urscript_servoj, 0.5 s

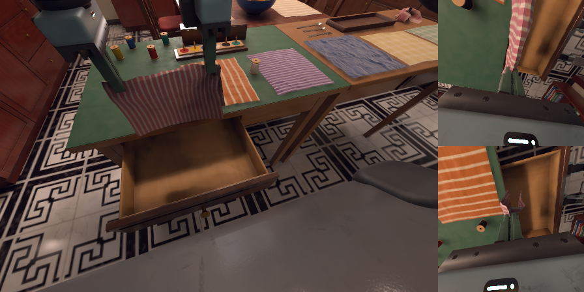R joints 155 22 -100 84 -64 93 -30, 549 -98 954, 0 1 -100, -100 0 0, 2. L joints 144 23 -85 86 106 -103 -24, 544 97 950, 0 0 -100, -100 -1 0, 2. Torso joints 246. Base. Camera 229 -21 1132, 52 -16 -84, -30 -96 0
servoj([2.7058, 0.3918, -1.7521, 1.4702, -1.1146, 1.6293, -0.5244]) # right
rq_move(250) # right
servoj([2.5179, 0.4022, -1.4793, 1.4989, 1.8429, -1.8021, -0.4242]) # left
rq_move(250) # left
set_torso([0.246])
set_base([0.000, 0.000, 0.0000])

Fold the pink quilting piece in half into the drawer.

servoj([2.6664, 0.4277, -1.7680, 1.5782, -1.1539, 1.5658, -0.4664]) # right
rq_move(252) # right
servoj([2.4640, 0.4326, -1.4906, 1.5967, 1.8086, -1.7535, -0.3702]) # left
rq_move(253) # left
set_base([0.000, 0.000, 0.0001])
